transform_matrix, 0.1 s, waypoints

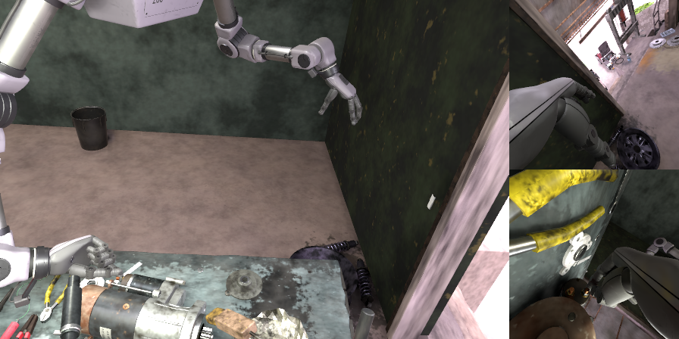R 194 -388 52, 94 26 -21, -30 93 -20, 0, tips 11 49 120, 21 49 123, 5 45 63, -12 43 55, -28 41 51. L 428 404 187, 0 0 -100, -100 0 0, 96, tips 15 12 123, 26 -105 124, 5 -106 125, -16 -106 122, -40 -102 103. Base. Camera 670 -751 706, -35 76 -55, 88 46 7
right matrix: -0.146 -0.304 0.941 0.194 -0.258 0.930 0.260 -0.388 -0.955 -0.205 -0.215 0.052; gripper: 0.000; thumb: 0.011 0.049 0.120; index: 0.021 0.049 0.123; middle: 0.005 0.045 0.063; ring: -0.012 0.043 0.055; little: -0.028 0.041 0.051
left matrix: 0.000 -1.000 -0.001 0.428 -1.000 0.000 0.001 0.404 -0.001 0.001 -1.000 0.187; gripper: 0.096; thumb: 0.015 0.012 0.123; index: 0.026 -0.105 0.124; middle: 0.005 -0.106 0.125; ring: -0.016 -0.106 0.122; little: -0.040 -0.102 0.103
base: 0.000 0.000 0.000

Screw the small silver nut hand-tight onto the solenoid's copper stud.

right matrix: -0.150 -0.299 0.942 0.196 -0.266 0.930 0.253 -0.391 -0.952 -0.212 -0.220 0.051; thumb: 0.013 0.031 0.124; index: 0.022 0.061 0.126; middle: 0.005 0.045 0.071; ring: -0.011 0.039 0.063; little: -0.027 0.039 0.056
left matrix: 0.000 -1.000 0.000 0.429 -1.000 0.000 0.000 0.403 0.000 0.000 -1.000 0.187
